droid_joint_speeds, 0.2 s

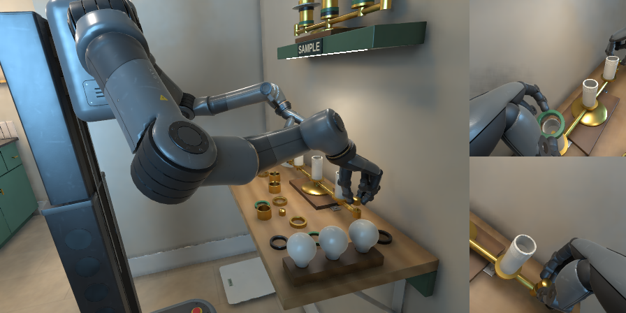R joints 9 51 -33 105 20 -56 51, 566 -299 85, 0 0 -100, 99 -10 0, 12, tips 17 32 123, 25 61 125, 6 60 125, -13 41 58. L joints 31 24 -30 88 54 -65 9, 606 41 133, -24 -32 -92, -84 53 4, 25, tips 18 -18 107, 27 -75 109, 6 -44 65, -13 -41 58. Torso joints 777. Base. Camera 124 -769 421, 27 91 -33, 95 -31 -9

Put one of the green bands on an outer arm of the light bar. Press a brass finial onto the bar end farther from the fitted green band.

[0.00, 0.00, 0.00, 0.00, 0.00, 0.00, 0.00, 1.00, 0.000, 0.000, 0.000, 0.000, 0.000, 0.000, 0.000, 0.000, 0.000, 0.000, 0.000, 0.000, -0.02, -0.04, -0.03, -0.12, 0.00, 0.10, -0.08, 0.89, 0.000, 0.000, 0.000, 0.000, 0.000, 0.000, 0.000, 0.000, 0.000, 0.000, 0.000, 0.000, 0.000, 0.000, 0.000, 0.00]
